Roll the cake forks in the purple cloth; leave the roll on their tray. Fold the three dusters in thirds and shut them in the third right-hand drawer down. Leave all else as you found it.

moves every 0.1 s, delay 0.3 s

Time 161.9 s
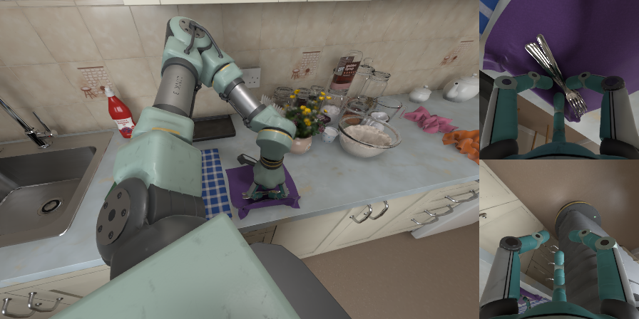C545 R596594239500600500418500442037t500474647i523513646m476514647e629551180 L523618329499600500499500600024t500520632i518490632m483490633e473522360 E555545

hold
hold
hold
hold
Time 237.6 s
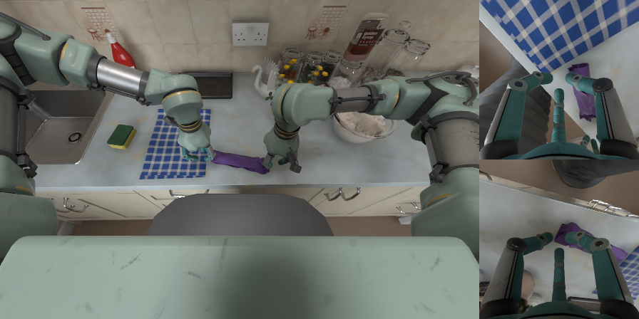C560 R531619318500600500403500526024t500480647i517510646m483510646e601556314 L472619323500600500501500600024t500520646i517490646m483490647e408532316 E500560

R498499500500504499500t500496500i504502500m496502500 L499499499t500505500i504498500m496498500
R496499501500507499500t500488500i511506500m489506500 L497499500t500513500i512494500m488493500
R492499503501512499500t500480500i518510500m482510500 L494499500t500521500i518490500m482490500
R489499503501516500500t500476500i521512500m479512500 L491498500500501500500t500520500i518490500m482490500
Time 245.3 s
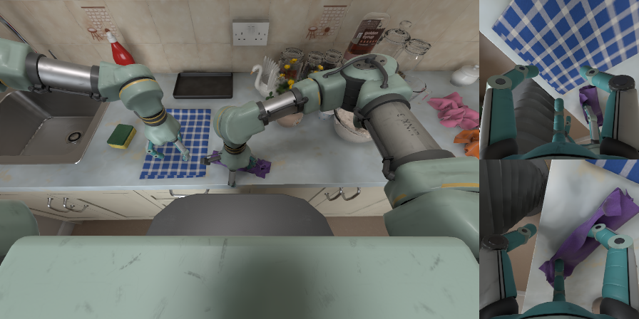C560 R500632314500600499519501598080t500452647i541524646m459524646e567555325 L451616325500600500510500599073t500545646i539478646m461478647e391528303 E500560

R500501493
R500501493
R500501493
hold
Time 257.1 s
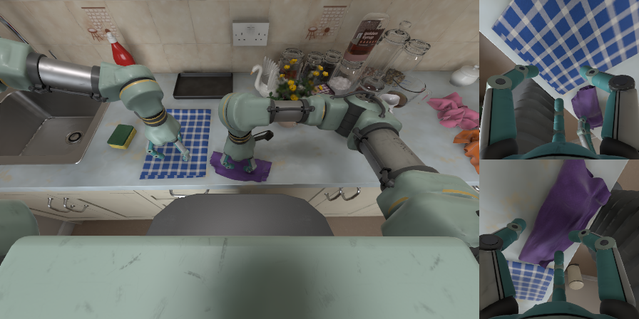C560 R503627319500600499481499402062t500435647i522513646m477513647e573573320 L451617325500600500510500599073t500545646i539478646m461478647e391528303 E500560

R500506498
R501506499
R501506499
R501506499e501512495
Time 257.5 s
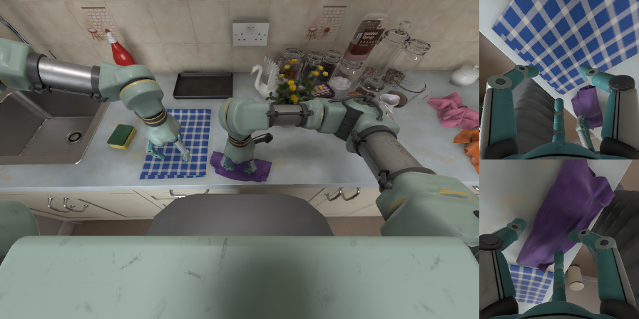C560 R503630319500600500481500402062t500435647i522513646m477513647e573576320 L451617325500600500510500599073t500545646i539478646m461478647e391528303 E500560

R501506498e501512495
R501506499e501510496
R501506499
R501505499
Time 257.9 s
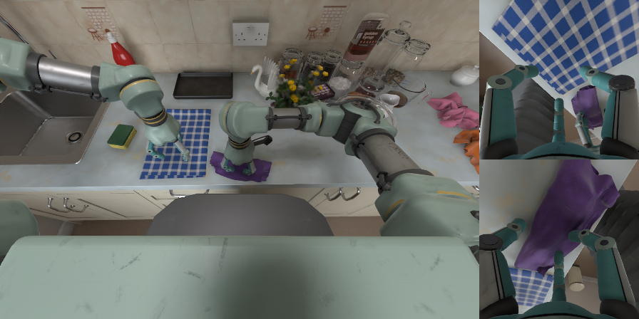C560 R503632319500600500481500402062t500435647i522513646m477513647e573579318 L451617325500600500510500599073t500545646i539478646m461478647e391528303 E500560

hold
hold
hold
Rt500512500
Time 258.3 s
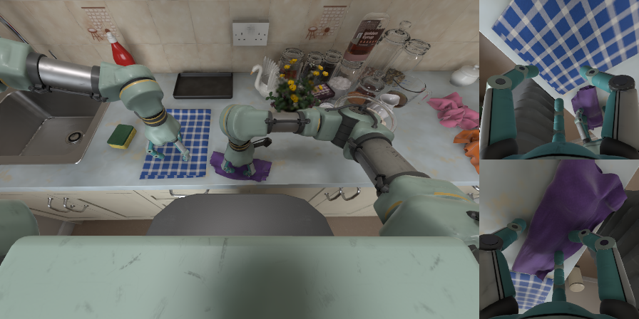C560 R503635319500600500481500402062t500435647i522513646m477513647e573580318 L451616325500600500510500599073t500545646i539478646m461478647e391528303 E500560

Rt500517501
Rt500509502
Rt500505503
Rt500506502
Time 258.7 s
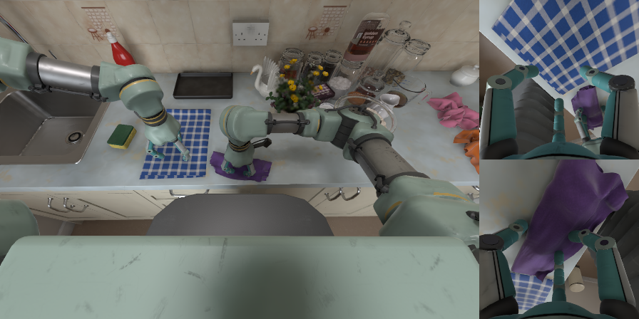C560 R503635319500600500481500402053t500448648i522513646m477513647e573580318 L451616325500600500510500599073t500545646i539478646m461478647e391528303 E500560

Rt500509501
Rt500510501
Rt500510501
R501500499500499501500t500510501
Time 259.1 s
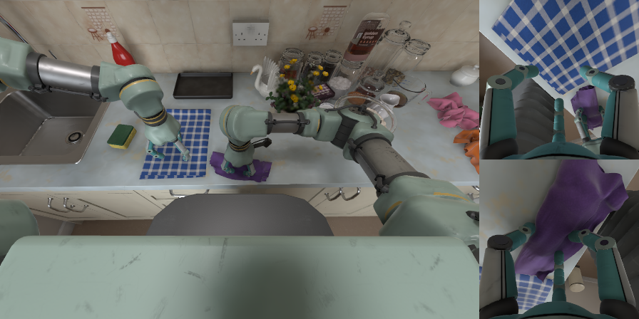C560 R503635319500600500481500402050t500453650i522513646m477513647e573580318 L451616325500600500510500599073t500545646i539478646m461478647e391528303 E500560

R501500498t500511500
Rt500513499
Rt500515497
Rt500515497
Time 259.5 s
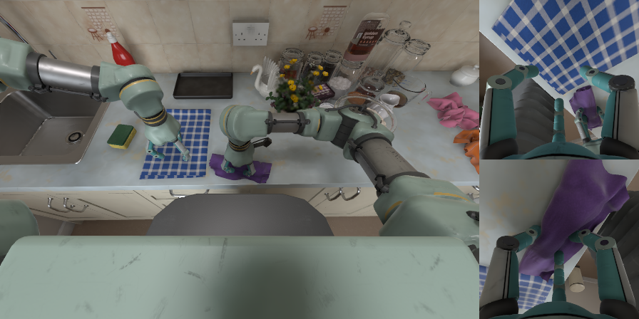C560 R503634319500600501482501402043t500463651i522513646m477513647e573580318 L451616325500600500510500599073t500545646i539478646m461478647e391528303 E500560

Rt500514496
Rt500510498
hold
hold
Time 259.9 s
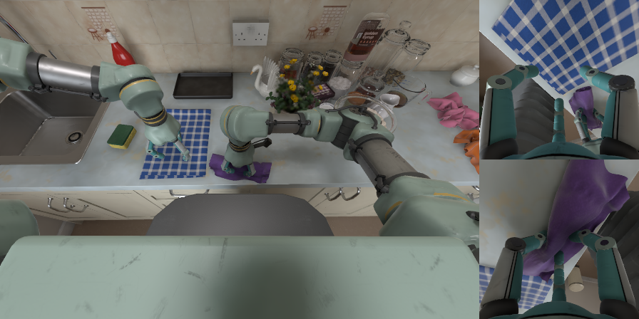C560 R503635319500600500482500402033t500479648i522513646m477513647e574581317 L451616325500600500510500599073t500545646i539478646m461478647e391528303 E500560

hold
hold
R501499500t500504499i499499500m502499500
R501499500500501500500t500507499i497498500m504498500
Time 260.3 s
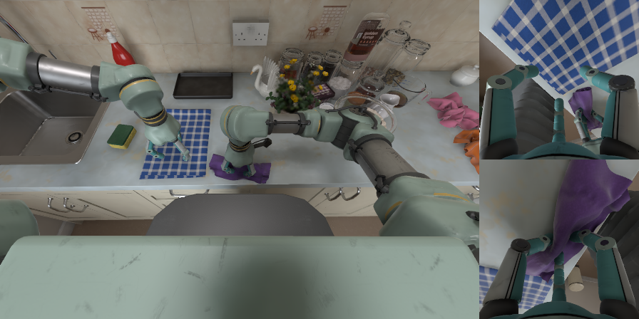C560 R503635319499600500482500402029t500484647i522514646m477513647e574581317 L451616325500600500510500599073t500545646i539478646m461478647e391528303 E500560

R501500501
Rt500506499i497497500m504497500
R502500501499500499500t500502499i496496500m504497500
Rm504496500
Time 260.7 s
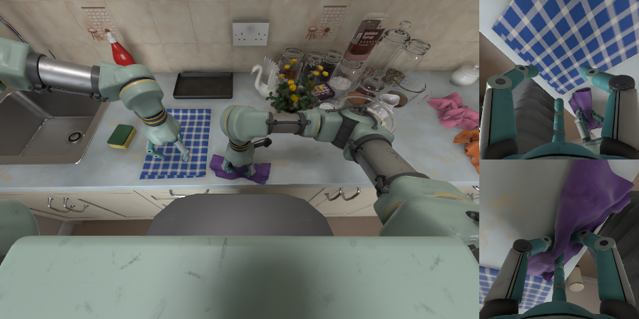C560 R503635319500600500481500402024t500488648i521514647m480513647e574581317 L451616325500600500510500599073t500545646i539478646m461478647e391528303 E500560

R502501500i496496500m505496500
R501501499500500500500i496496500m505495500
Ri495496499m505495499
Ri495495499m505495499
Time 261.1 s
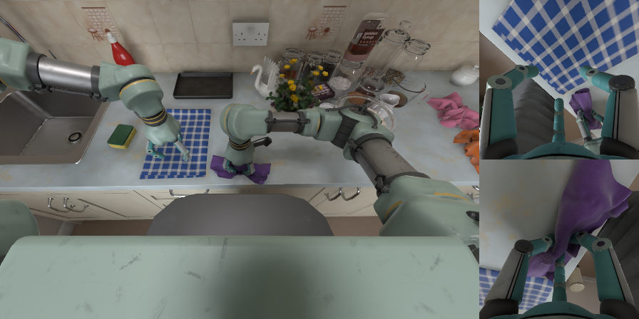C560 R504635320500600499481499402020t500487648i518512647m484511647e573580318 L451616326500600500510500599073t500545646i539478646m461478647e391528303 E500560

Ri495495499m505495499
hold
Rt500503499i496495500m500497500
Ri495495500
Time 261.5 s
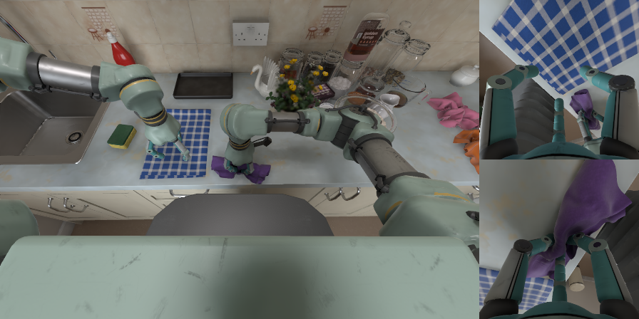C560 R503635320500600499481499402014t500486648i513510647m489509647e573580318 L451616326500600500510500599073t500545646i539478646m461478647e391528303 E500560

Ri495495499
Rt500506497i496495497m504496497
Rt500512494i489492492m512491493
Rt500518491i482488488m519488488
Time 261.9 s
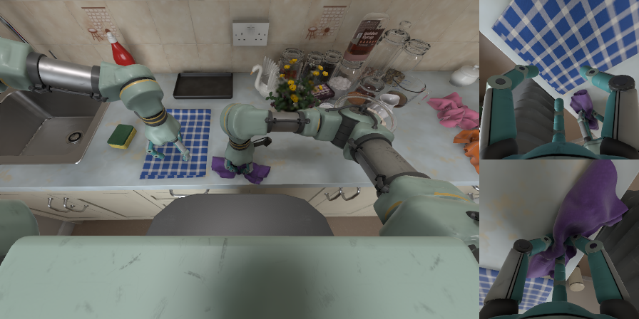C560 R503635320500600499481499402012t500486648i511508648m488509647e573580318 L451616326500600500510500599073t500545646i539478646m461478647e391528303 E500560

Rt500519490i480486486m520486487
hold
hold
R502498499i483488488
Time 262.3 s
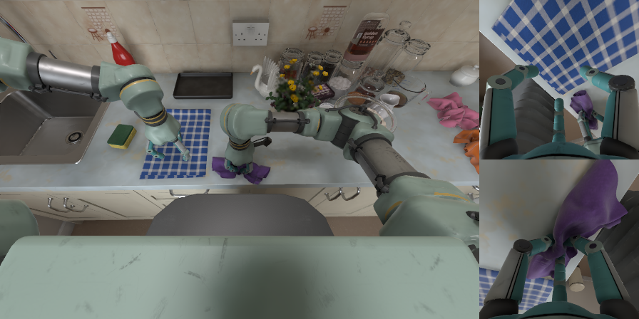C560 R504635320500600499481499402010t500487647i509508647m490509647e573580318 L451616326500600500510500599073t500545646i539478646m461478647e391528303 E500560

R502497499
R502494500501499500500
R501491500
R501489501
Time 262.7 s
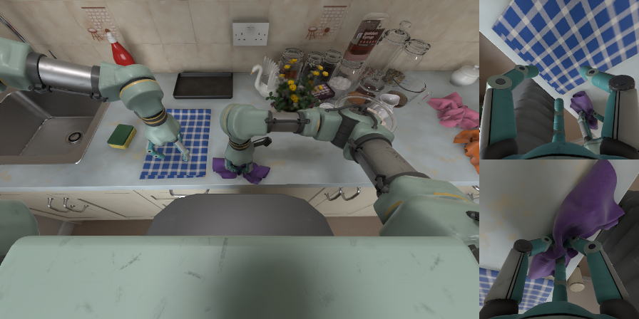C560 R504635320500600499481499402007t500487647i508507646m492508646e574580318 L451616325500600500510500599073t500545646i539478646m461478647e391528303 E500560

R501489502
R502490502
R502490503
R502490503
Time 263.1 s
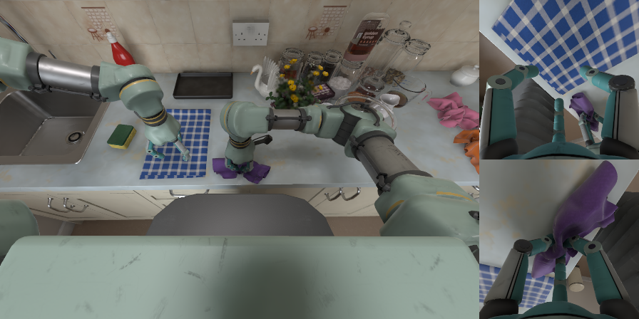C560 R504632320500600500481500402007t500487647i507507646m492508646e574578319 L451616325500600500510500599073t500545646i539478646m461478647e391528303 E500560

R502491504
R502492503
R502493502
hold
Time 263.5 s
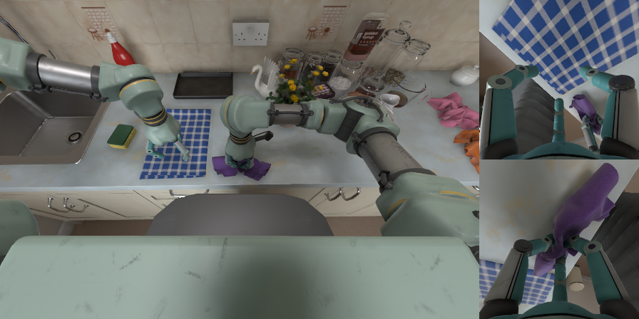C560 R504629322500600500481500402007t500487647i507507646m492508646e574575320 L451616325500600500510500599073t500545646i539478646m461478647e391528303 E500560

hold
hold
hold
hold
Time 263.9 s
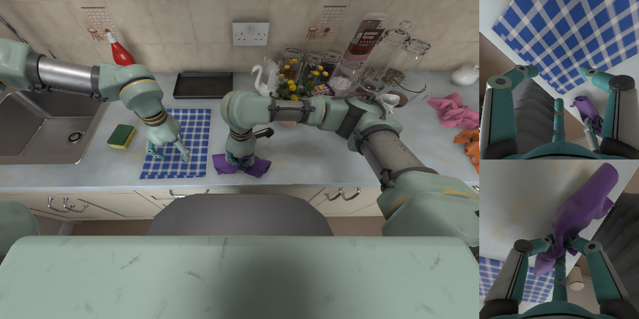C560 R504628323500600500481500402007t500487647i507507646m492508646e574574320 L451616325500600500510500599073t500545646i539478646m461478647e391528303 E500560

hold
hold
hold
hold
hold
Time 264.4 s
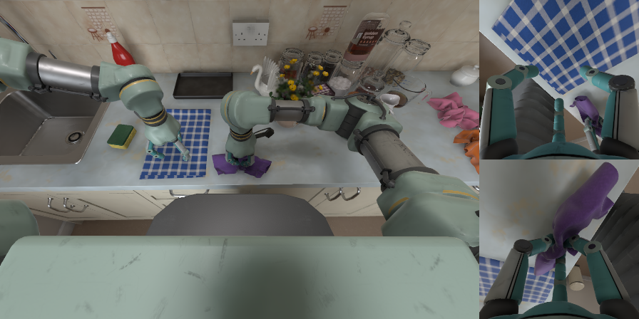C560 R504628323500600500481500402007t500487647i507507646m492508646e574574320 L451616325500600500510500599073t500545646i539478646m461478647e391528303 E500560

hold
hold
hold
hold
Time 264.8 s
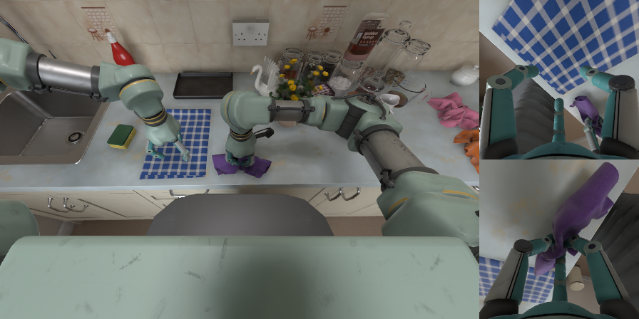C560 R504628323500600500481500402007t500487647i507507646m492508646e574574320 L451616325500600500510500599073t500545646i539478646m461478647e391528303 E500560

hold
hold
hold
hold
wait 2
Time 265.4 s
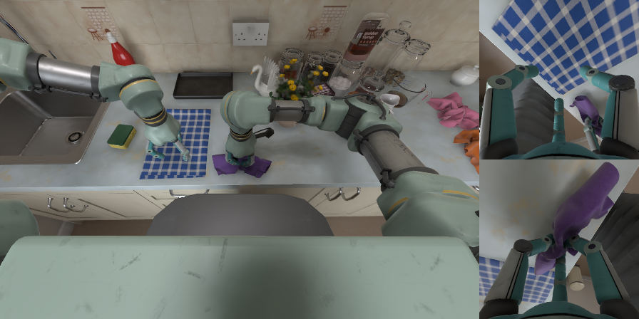C560 R504628323500600500481500402007t500487647i507507646m492508646e574574320 L451616325500600500510500599073t500545646i539478646m461478647e391528303 E500560

hold
hold
hold
hold
hold
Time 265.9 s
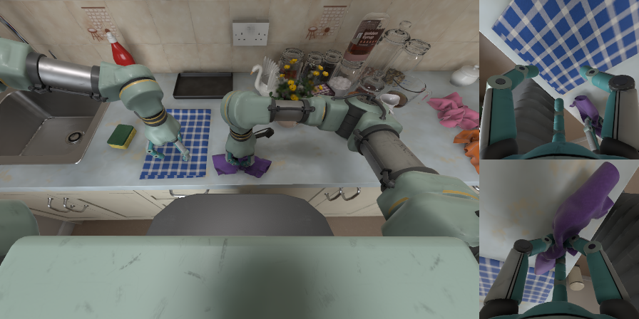C560 R504628323500600500481500402007t500487647i507507646m492508646e574574320 L451616325500600500510500599073t500545646i539478646m461478647e391528303 E500560

hold
hold
hold
hold
hold
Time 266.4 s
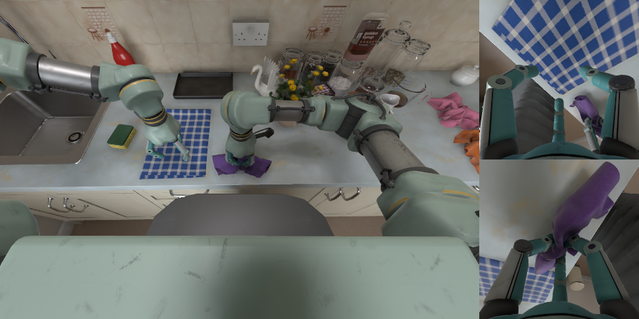C560 R504628323500600500481500402007t500487647i507507646m492508646e574574320 L451616325500600500510500599073t500545646i539478646m461478647e391528303 E500560

hold
hold
hold
hold
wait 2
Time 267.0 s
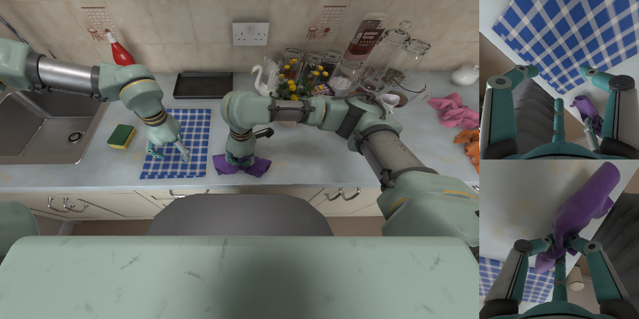C560 R504628323500600500481500402007t500487647i507507646m492508646e574574320 L451616325500600500510500599073t500545646i539478646m461478647e391528303 E500560

R501497501503499500500
R501496504506498500500
R501494508511496499500
R501493510514495499500e499501500
